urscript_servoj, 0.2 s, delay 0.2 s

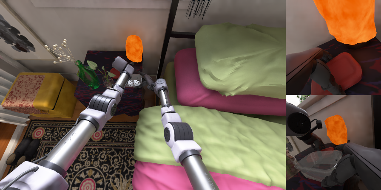R joints 46 -19 27 62 -37 -28, 641 152 596, -8 82 -57, 97 20 16, 88, tips 20 3 126, 28 124 115, 5 88 126, -11 40 66, -27 37 60. L joints 53 -2 21 -30 -46 54, 727 295 585, 1 -3 -100, -81 -58 1, 93, tips 15 9 124, 25 -99 125, 5 -100 125, -16 -101 122, -37 -91 108. Torso joints 230. Base. Head 13 65. Camera 219 14 1320, 41 9 -91, 22 -98 0
servoj([0.8001, -0.3316, 0.4684, 1.0761, -0.6466, -0.4876]) # right
rq_move(21) # right
set_thumb([0.020, 0.003, 0.126]) # right
set_index([0.028, 0.124, 0.115]) # right
set_middle([0.005, 0.088, 0.126]) # right
set_ring([-0.011, 0.040, 0.066]) # right
set_little([-0.027, 0.037, 0.060]) # right
servoj([0.9208, -0.0408, 0.3619, -0.5299, -0.8045, 0.9388]) # left
rq_move(7) # left
set_thumb([0.015, 0.009, 0.124]) # left
set_index([0.025, -0.099, 0.125]) # left
set_middle([0.005, -0.100, 0.125]) # left
set_ring([-0.016, -0.101, 0.122]) # left
set_little([-0.037, -0.091, 0.108]) # left
set_torso([0.230])
set_base([0.000, 0.000, 0.0000])
set_head([0.2238, 1.1386])

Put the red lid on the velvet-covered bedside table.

servoj([0.7952, -0.3321, 0.4767, 1.0707, -0.6483, -0.4837]) # right
rq_move(0) # right
set_thumb([0.016, -0.005, 0.125]) # right
set_middle([0.005, 0.113, 0.125]) # right
set_ring([-0.011, 0.040, 0.067]) # right
servoj([0.9174, -0.0412, 0.3654, -0.5297, -0.8024, 0.9397]) # left
rq_move(46) # left
set_thumb([0.016, -0.028, 0.127]) # left
set_index([0.025, -0.079, 0.127]) # left
set_middle([0.005, -0.087, 0.125]) # left
set_ring([-0.017, -0.095, 0.123]) # left
set_base([0.000, 0.000, 0.0001])
